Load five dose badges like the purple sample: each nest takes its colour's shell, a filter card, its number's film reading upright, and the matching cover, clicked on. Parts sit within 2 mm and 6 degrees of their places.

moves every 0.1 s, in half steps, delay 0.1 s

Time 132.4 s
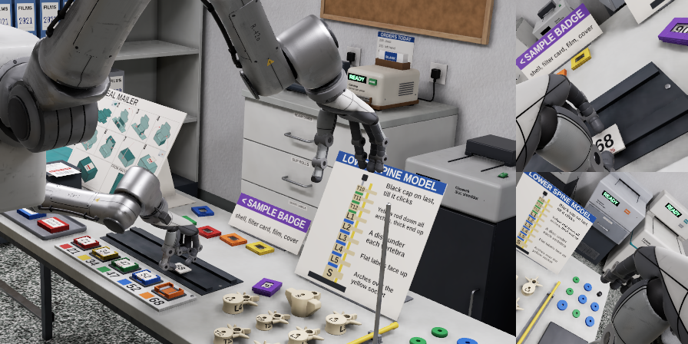C517 R541590577500600500577500564103t509490633i525612635m507613635r489613631e475494498 L467684687500600500429500429013t516471622i518429624m507453575r489456567e365641696

L493464452498502506500t500492498m500500497r500499497
L489474429498502506500e527510480
L488486414496504505500t500492498m500500497r500499497e526516471
L489496412496504505500t500492498m500500497r500499497e524520464
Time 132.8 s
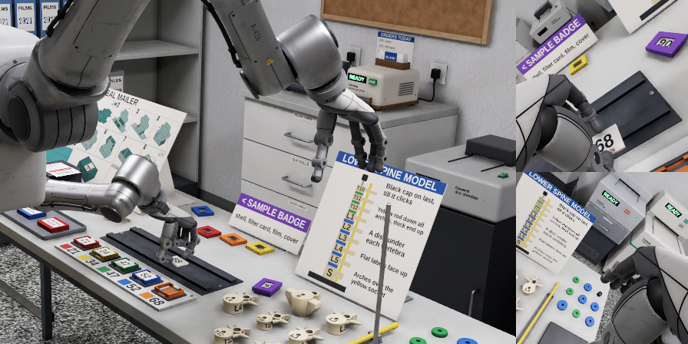C517 R541590577500600500577500564103t509490633i525612635m507613635r489613631e475494498 L466677678497600499429497430013t516471622i518429624m507453572r489455563e368642694

L488504425498502506500e521520463
L489508440499502504500t500491498m500499498r500499499e516516470
L494514461497502503500
L495516481
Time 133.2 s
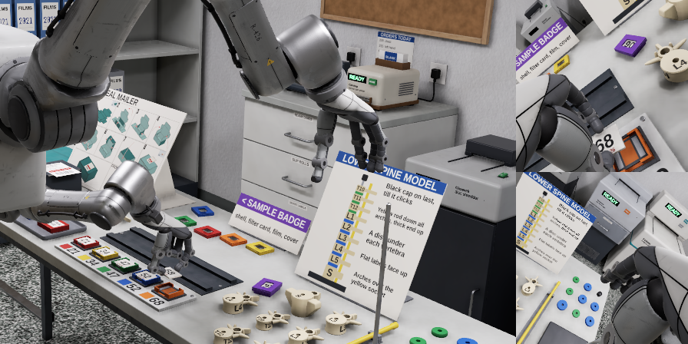C517 R541590577500600500577500564103t509490633i525612635m507613635r489613631e475494498 L464677662494600497427493432013t516471623i518429624m507453569r489454561e372646687

L496510494
hold
L498498499t500492497m500499500
hold
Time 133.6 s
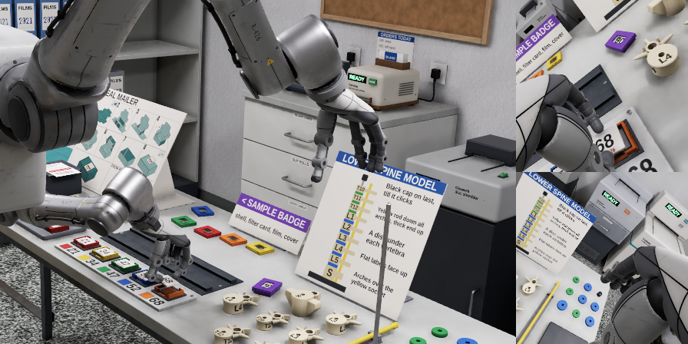C517 R541590577500600500577500564103t509490633i525612635m507613635r489613631e475494499 L463680659493600496427492432014t516471623i518429624m507452568r489454561e372647685

hold
hold
L499506502500498504500t500492497
L501512503500496506500t500492497
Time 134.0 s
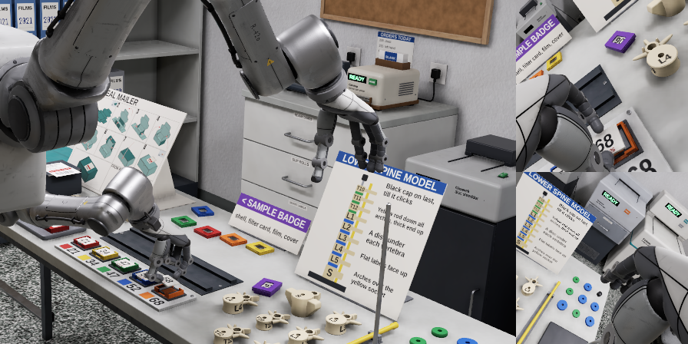C517 R541590577500600500577500564103t509490633i525612635m507613635r489613631e475494499 L463680659492600496427492432014t516471622i518429624m507451568r489454561e372647685

L501514503t500491498
L499512502t500491498
L498510499497500497500t500491498
L499504497492498493500t500492497
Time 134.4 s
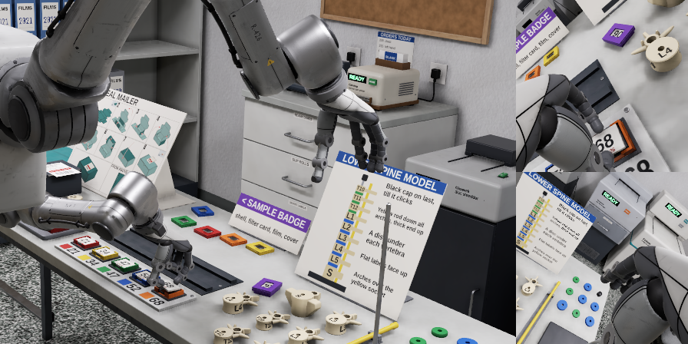C517 R541590577500600500577500564103t509490633i525612635m507613635r489613631e475494499 L464683659490599495428490431014t516471622i518429624m507451568r489454561e373647684

L498500499491498490500t500492497
L497502503493500491500t500492497
L498502506500500489500t500491498
L499502504504500489500t500491498
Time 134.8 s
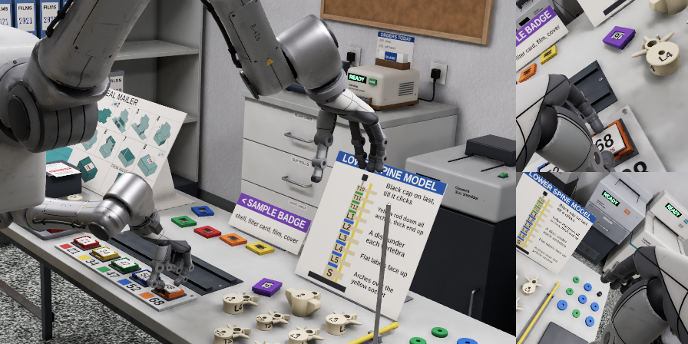C517 R541590577500600500577500564103t509490633i525612635m507613635r489613631e475494499 L464684659496599490428490431014t516471622i518429624m507451568r489454561e370648684

L496504499509500488500t500491498
L494506498511500489500t500491497
Lt500491497
L496500499501500496500t500491497
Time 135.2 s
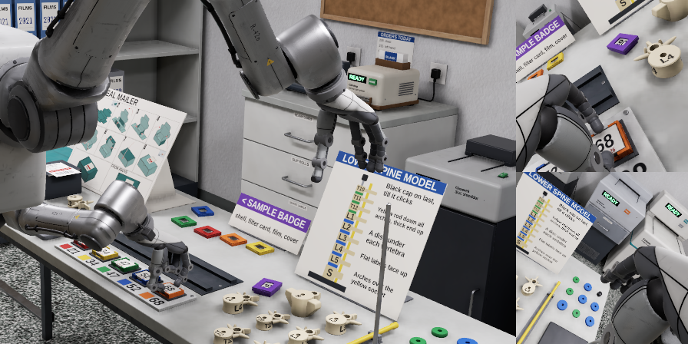C517 R541590577500600500577500564103t509490633i525612635m507613635r489613631e475494499 L464685659504600496428500431014t516471622i518429624m507451568r489454561e366649684

Lt500491498
Lt500491498
L497498501t500494498i501506498
Lt500498499i500502499
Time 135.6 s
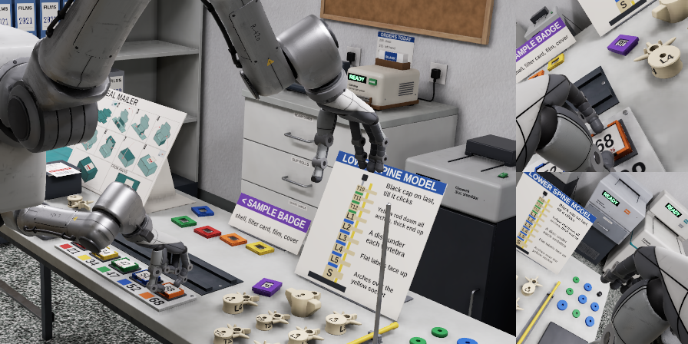C517 R541590577500600500577500564103t509490633i525612635m507613635r489613631e475494499 L464685659505600496428501431014t516471622i518429624m507451568r489454561e365649684

L497496501t500501500i500499500
hold
Lt500502500i500498500
L498496499t499504500i499496500m500501504r500501503
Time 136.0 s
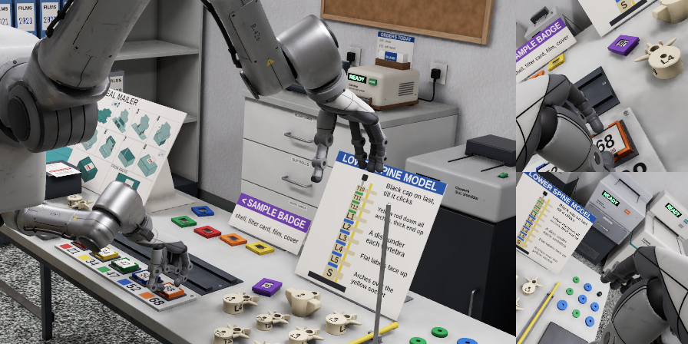C517 R541590577500600500577500564103t509490633i525612635m507613635r489613631e475494499 L464684659505600496428501431015t516471622i518428624m507451568r489454561e365649684

L498492499t499507500i499493500m500501506r500502506e508496507
L499478502t499509500i499491500m500500506r500503507
L503466510t498509503i499490502m500500506r500501506
L519462535499502502500m500501505r500500504
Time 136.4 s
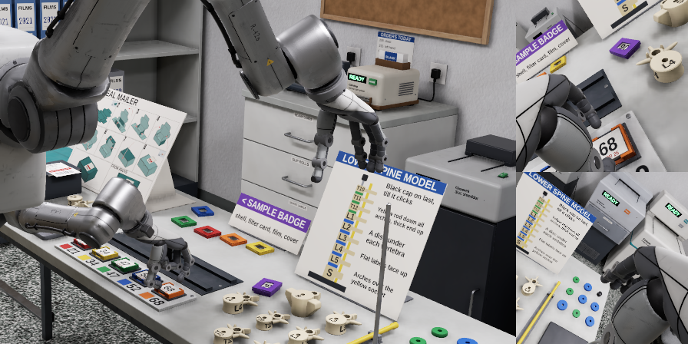C517 R541590577500600500577500564103t509490633i525612635m507613635r489613631e475494499 L464682659505600496428501431025t515478622i517421624m507452574r489456566e366648685

L536466563498502506500i500497502m500501505r500500503
L549478583498504506500t500501500e540462547
L555490590498504506500e539456549
L556494594497504507500e540456546
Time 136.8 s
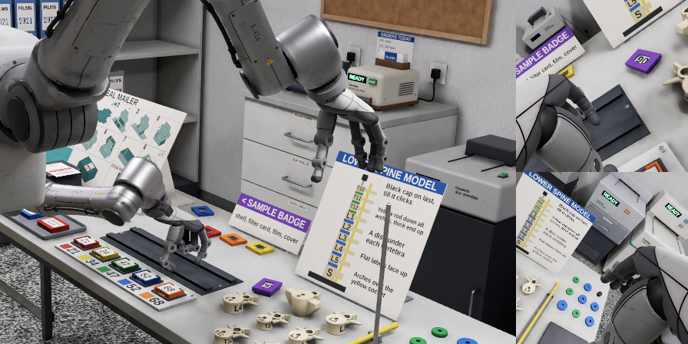C517 R541590577500600500577500564103t509490633i525612635m507613635r489613631e475494499 L472676671502600495427498432034t514484625i516415626m507453580r489457571e372643692

L556494594497504507500e541458539
L556496594498506506500e544458536
L556498594498506506500e545456533
L555498596498504506500e549454528
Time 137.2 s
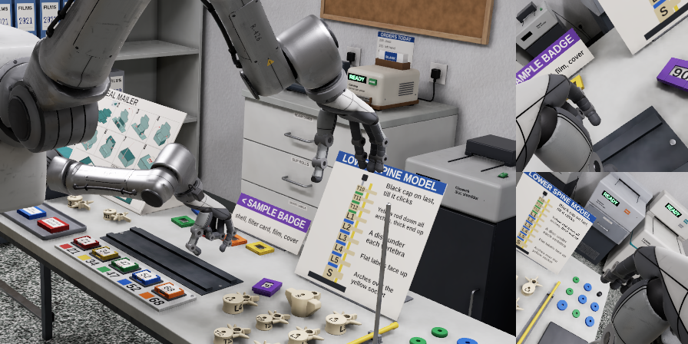C517 R541590577500600500577500564103t509490633i525612635m507613635r489613631e475494498 L486676693494600493424491435034t514484625i516415626m507453580r489457571e381634700

L555496596498504506500
L556498593498504506500
L555498590498504506500
L546502580499504504500
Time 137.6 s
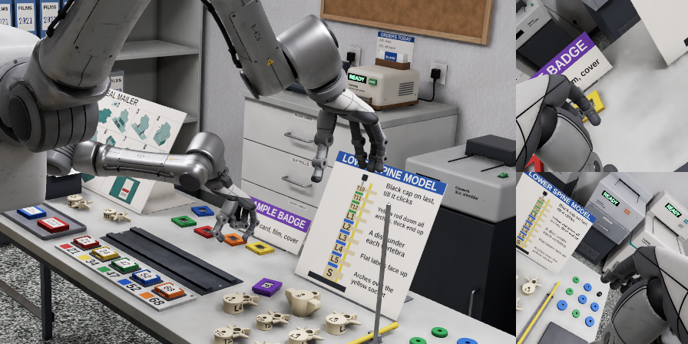C517 R541590577500600500577500564103t509490633i525612635m507613635r489613631e475494498 L498676713488599490423485438034t514484625i516415626m507453580r489457571e393624705

L537504566499502502500
L523510545
L510514523
L501512509
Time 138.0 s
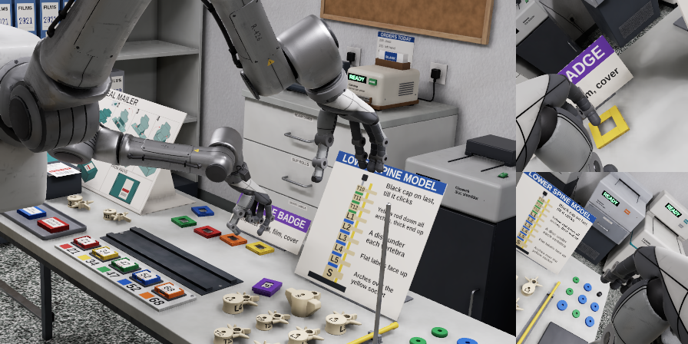C517 R541590577500600500577500564103t509490633i525612635m507613635r489613631e475494498 L506677725486598489422482440034t514484625i516415626m507453580r489457571e404617705

hold
hold
L497498501500502500500
L497498501
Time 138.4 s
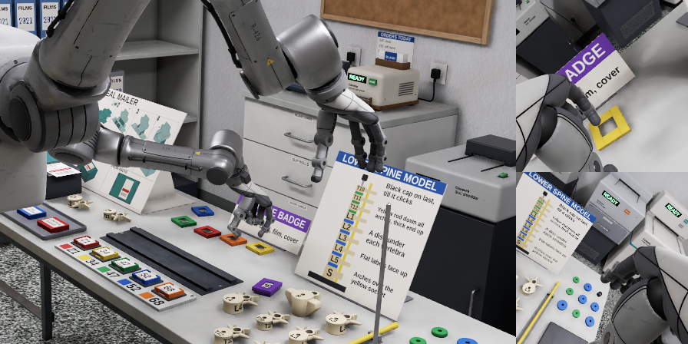C517 R541590577500600500577500564103t509490633i525612635m507613635r489613631e475494498 L506678726487599489422483440034t514484625i516415626m507453580r489457571e405617704

hold
L496502499
L496514499
L496526499500498500500
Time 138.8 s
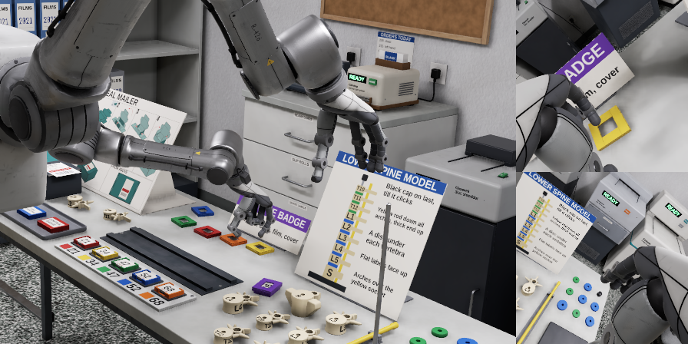C517 R541590577500600500577500564103t509490633i525612635m507613635r489613631e475494498 L506679726486598489422483440034t514484625i516415626m507453580r489457571e405617704

L497526497
L496522499
L497516501
L496510499
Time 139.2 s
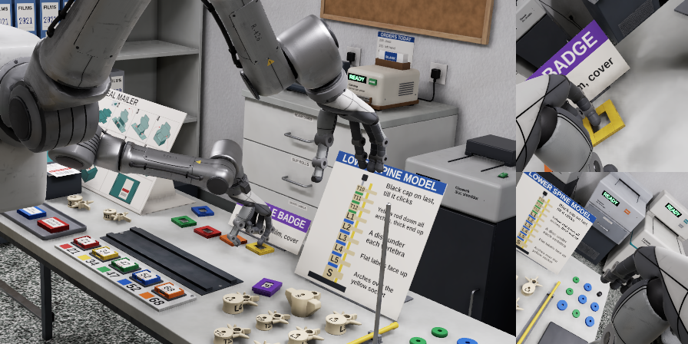C517 R541590577500600500577500564103t509490633i525612635m507613635r489613631e475494498 L506685726486598489422482439034t514484625i516415626m507453580r489457571e405618702

L488504491
L480500486e484506509
L476498484
L477498487
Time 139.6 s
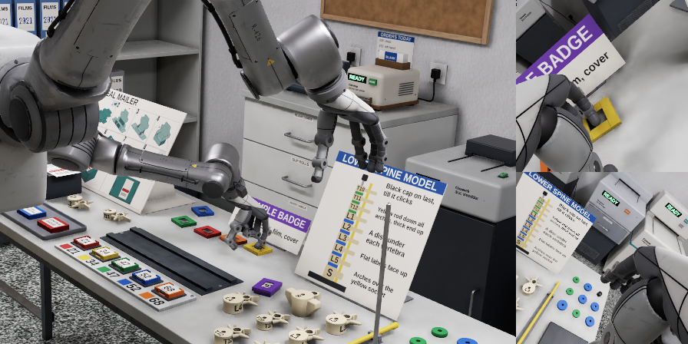C517 R541590577500600500577500564103t509490633i525612635m507613635r489613631e475494498 L504686724486599490422483439034t514484625i516415626m507453580r489457571e403620702

L487496490
L496490499500500500500
L501480503503500497500
L504472506507500492500
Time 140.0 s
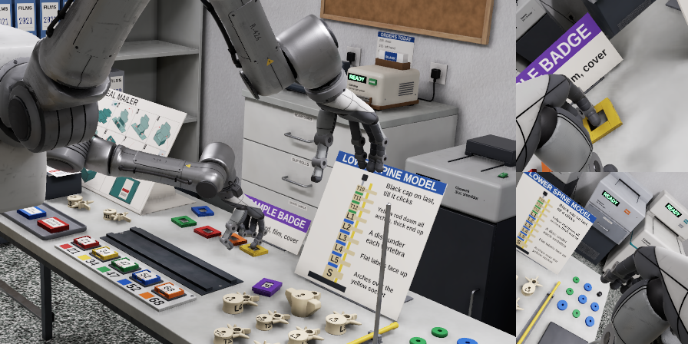C517 R541590577500600500577500564103t509490633i525612635m507613635r489613631e475494498 L502685722486599490422483439034t514484625i516415626m507453580r489457571e400621703

L516472515510500487500
L528478522511500483500
L527486523510500485500
L519494516508500490500
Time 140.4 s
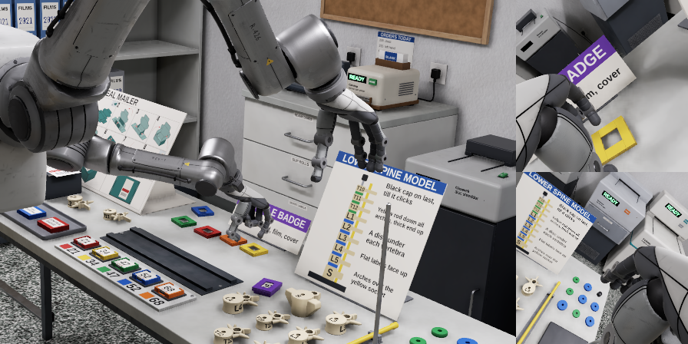C517 R540590577500600500577500564103t509490633i525612635m507613635r489613631e475494498 L507680726496600497421495439034t514484625i516415626m507453580r489457571e400621704

L508496507
L501498503503500497500
hold
L496498500
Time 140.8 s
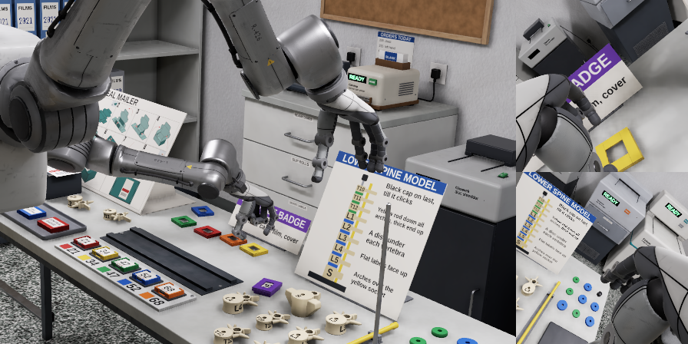C517 R541590577500600500577500564103t509490633i525612635m507613635r489613631e475494498 L509680728500600500421500438034t514484625i516415626m507453580r489457571e401621703

L496500500
L497508501
L497516501498502499500
L497526501
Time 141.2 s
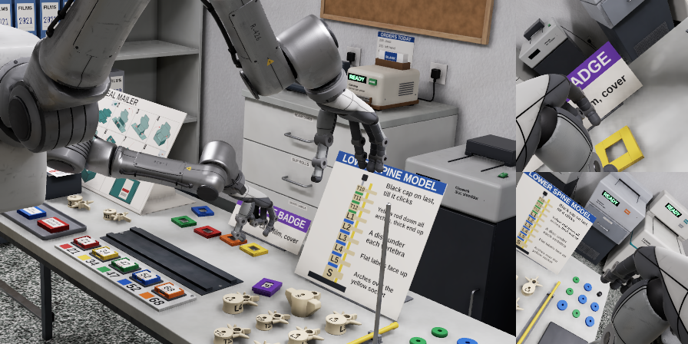C517 R541590577500600500577500564103t509490633i525612635m507613635r489613631e475494498 L509681728500600500421500439034t514484625i516415626m507453580r489457571e401621703

L496530500
L496526500
L498518499
L498508499
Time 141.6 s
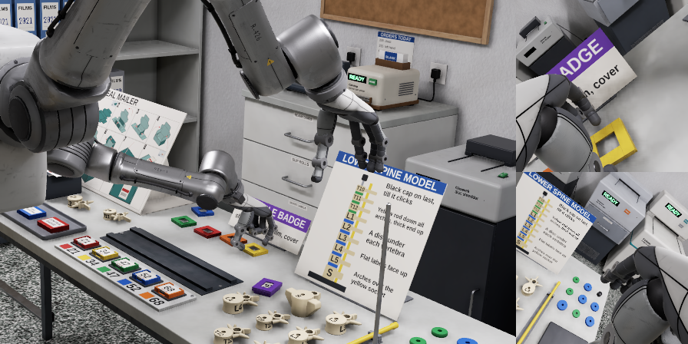C517 R541590577500600500577500564103t509490633i525612635m507613635r489613631e475494498 L509687728500600500421500439034t514484625i516415626m507453580r489457571e401623701

hold
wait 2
Lt501496497i500503497
Lt501495497i500505497
Lt501496498i500505498
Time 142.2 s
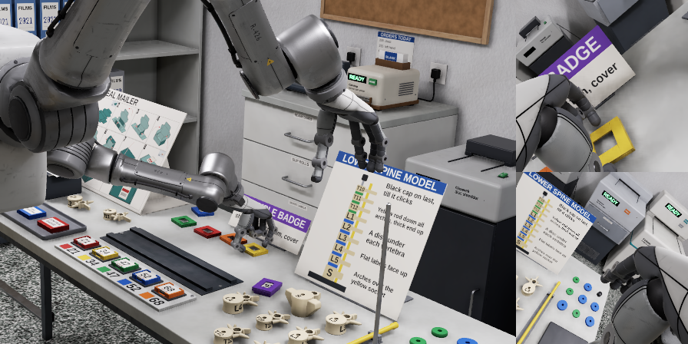C517 R541590577500600500577500564103t509490633i525612635m507613635r489613631e475494498 L509688728500600500421500439030t514482623i516417624m507453580r489457571e401623700

Li500504500
Li501505500
Lt500498500i500505500
Li501505500
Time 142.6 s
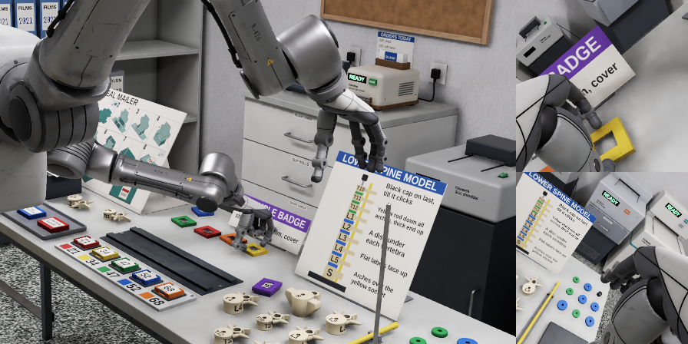C517 R541590577500600500577500564103t509490633i525612635m507613635r489613631e475494498 L509688728500600500421500439025t515479622i517423624m507453580r489457571e401623700

Lt500499500i500502500
Lt500496499i501504498m500500498r500500499
Lm500500497r500500497
Lt501494499i501505498m500500496
L497494501t500494499i500505499m500500497r500499497
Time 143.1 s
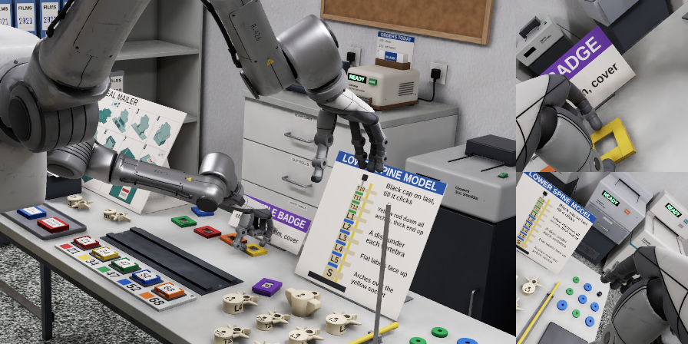C517 R541590577500600500577500564103t509490633i525612635m507613635r489613631e475494498 L509688728500600500421500439024t515479622i518425623m507453578r489457569e401623700

L497486501t500494499m500500498r500499498
L498476499t501493499i501506499m500500498r500499498
L493466497e494486517
L482454495t500492499i501508498m500500497r500499498
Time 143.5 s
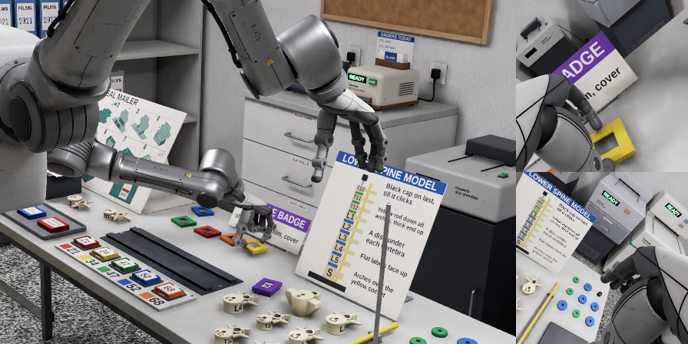C517 R541590577500600500577500564103t509490633i525612635m507613635r489613631e475494498 L509684728500600500421500439024t515478622i517424624m507453575r489455566e401623701

L459452490499500502500t500491499i501510497r500499497
L430462481497498503500t501490498m500500497
L410474478497498503500t501489497i502511496m500499498r500500498
L400488476496498505500t501488497i502512496m500499498r500500498
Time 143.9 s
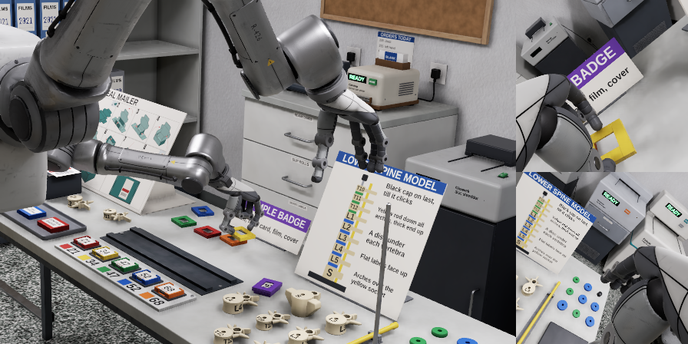C517 R541590577500600500577500564103t509490633i525612635m507613635r489613631e475494498 L499676726499600499421499438024t515479622i517425624m507453571r489454563e392622707

L399496474496498505500t501487497m500499498r500499498e414514518
L399500474496496505500t501487497i502513495m500500498e413512514
L397502473496496505500t501487497r500499499e413510509
L397502473496498505500t501487497m500500499e414506505
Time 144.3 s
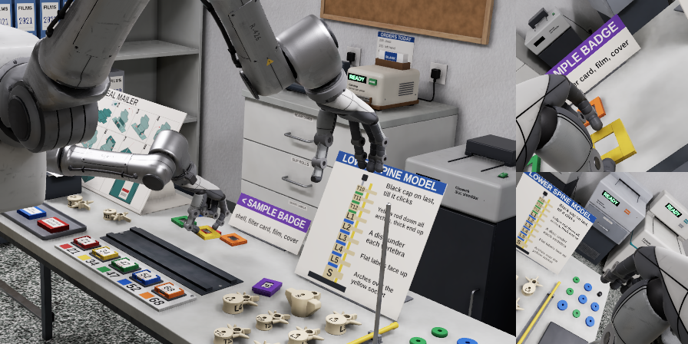C517 R541590577500600500577500564103t509490633i525612635m507613635r489613631e475494498 L477675720497600498423496437024t515478622i517425624m507452569r489454561e372626711

L397502473496498505500t501487497r500500499e415502504
L396502475495498507500t501487497
L396502475495498507500t501487497
L397500473496498505500t501487497
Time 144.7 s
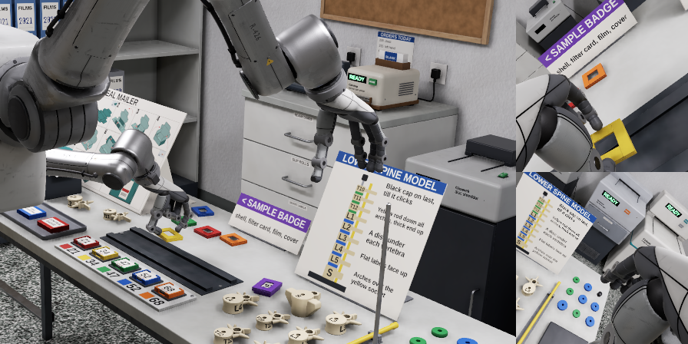C517 R540590577500600500577500564103t509490633i525612635m507613635r489613631e475494498 L455675715494600495424492436024t515478622i517425624m507452568r489453560e353627712

L397502473496498505500
L399502474498496506500
L406504477e420480490
L420506480
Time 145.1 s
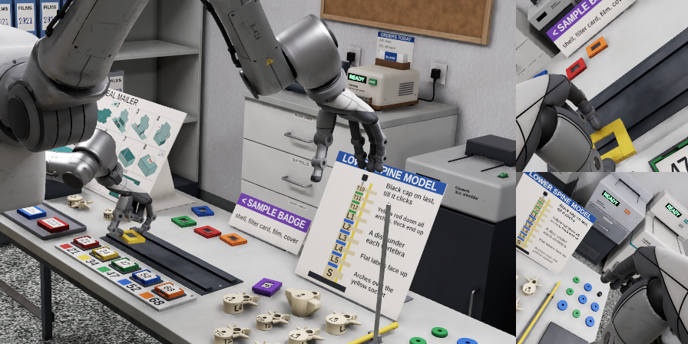C517 R540590577500600500577500564103t509490633i525612635m507613635r489613631e475494498 L434675709492599494426490434024t515478622i517425624m507452568r489454560e333625710

L442510484497500503500
L465516491
L482514495
L493506497
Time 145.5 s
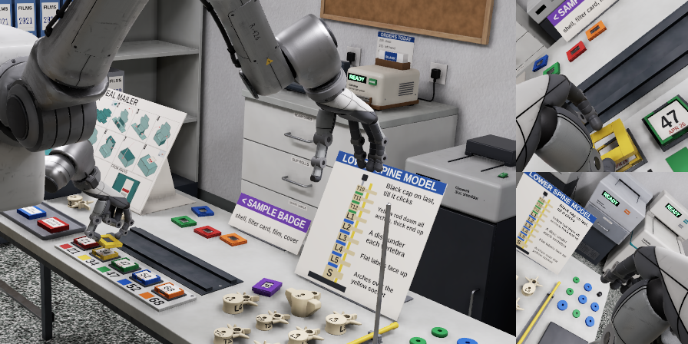C517 R540590577500600500577500564103t509490633i525612635m507613635r489613631e476494498 L423678707491599492426488434024t515478622i517425624m507452568r489454560e322622707

hold
hold
hold
L497506501497502497500
L497514501494504493500
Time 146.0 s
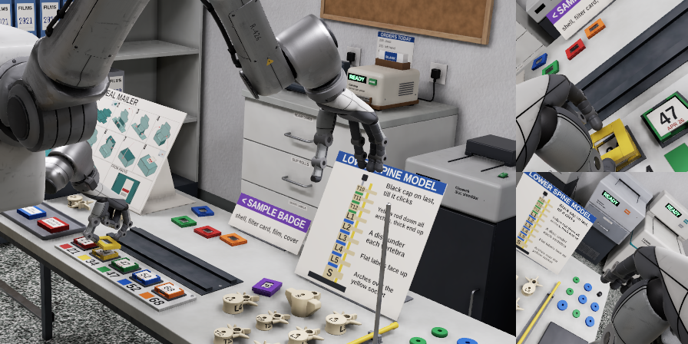C517 R540590577500600500577500564103t509490633i525612635m507613635r489613631e476494498 L423678706490599492426488434024t515478622i517425624m507452568r489454560e321622707

L496516500
L496512500497502497500
L493508502495500496500
L490504503493498495500
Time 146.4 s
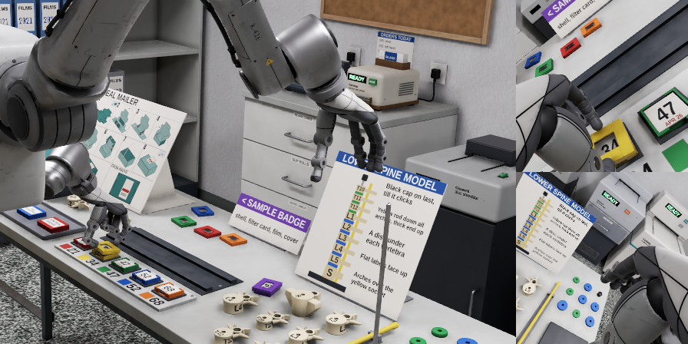C517 R540590577500600500577500564103t509490633i525612635m507613635r489613631e476494498 L423681706493599489424488436024t515478622i517425624m507452568r489454560e318622706

L492502499494498493500
L493502497497500492500
L493502495502500490500
L496504494507500488500
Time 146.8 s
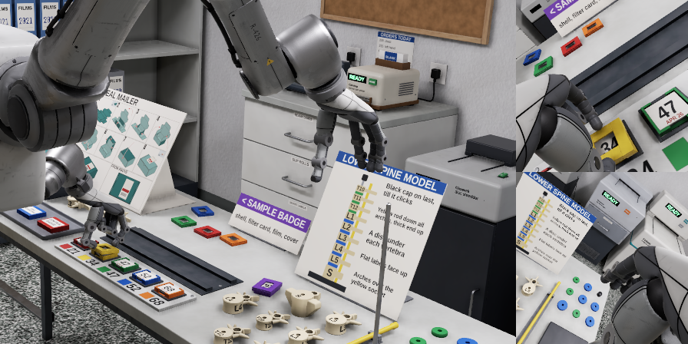C517 R541590577500600500577500564103t509490633i525612635m507613635r489613631e476494498 L422682707498599485424489436024t515478622i517424624m507452568r489454560e315621705

L498506495511500487500
L497508497511500489500
L497508497507502492500
hold
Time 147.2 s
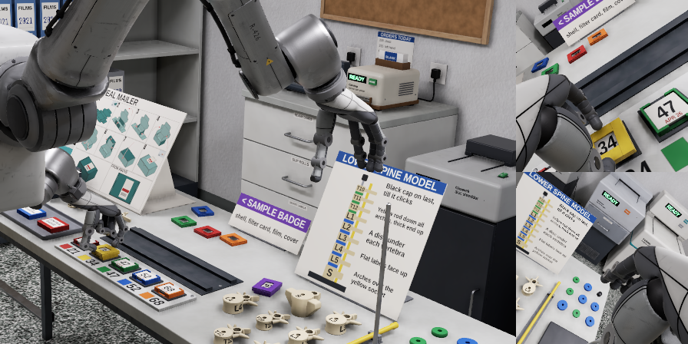C517 R540590577500600500577500564103t509490633i525612635m507613635r489613631e476494498 L422683706507599492424500435024t515478622i517424624m507452568r489453560e311624699

hold
hold
L499508502t501486497i502515495
L499514502
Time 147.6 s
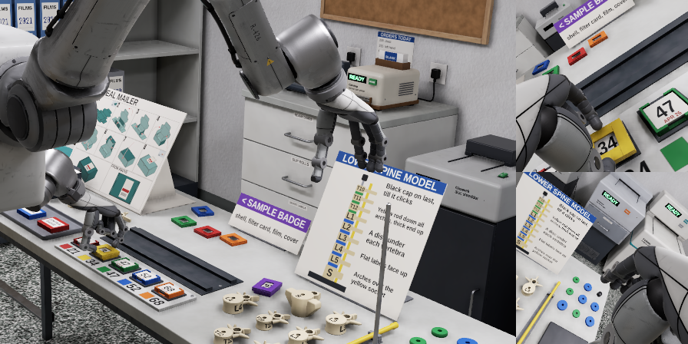C517 R541590577500600500577500564103t509490633i525612635m507613635r489613631e476494498 L422683706508599493423501436024t515478622i517424624m507452568r489453560e310625698

L497520501t502485497
L497526501t502484497
L497528501t501484497
L496530500t501484498
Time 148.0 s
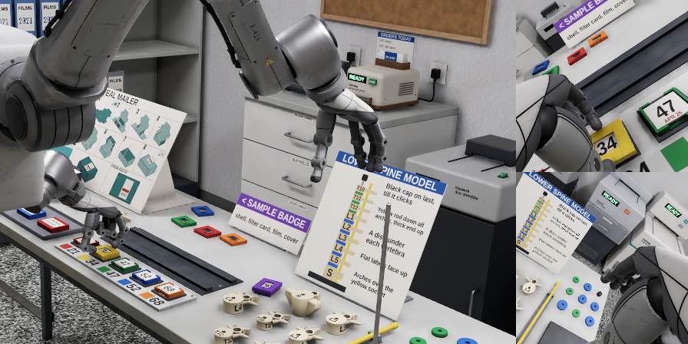C517 R540590576500600500577500564103t509490633i525612635m507613635r489613631e476494498 L422684706508599493423502436025t515480621i517425622m507452568r489453560e311625698

Lt501483498
L496528500t501483499
L496518500t501483499
L496510500t501483499
L496500500t501483498e499494508
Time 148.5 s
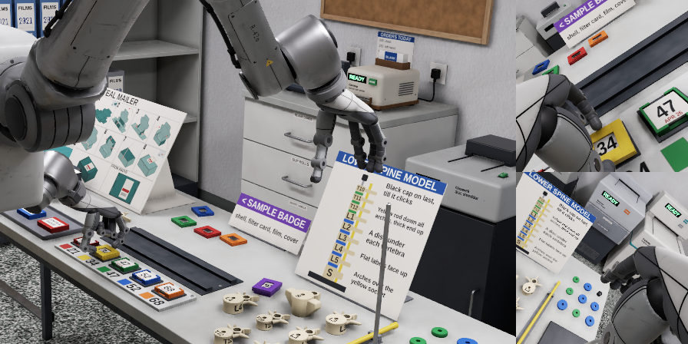C517 R540590576500600500577500564103t509490633i525612635m507613635r489613631e476495498 L422684706508599493423502436025t515480621i517425622m507452568r489453560e311626698

L496494500t501484498e500490511
L497488501500500500500t501484497i502514495
L497482501t501484496
Lt501484496
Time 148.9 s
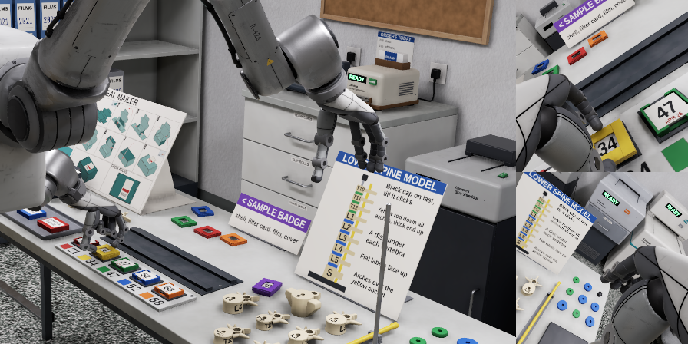C517 R541590577500600500577500564103t509490633i525612635m507613635r489613631e475494499 L422683707507599492423501436024t515479623i517425624m507452568r489453560e311624700

L499494497t501484496
Lt501484496
Lt501484496
Lt501484496
Lt501484496
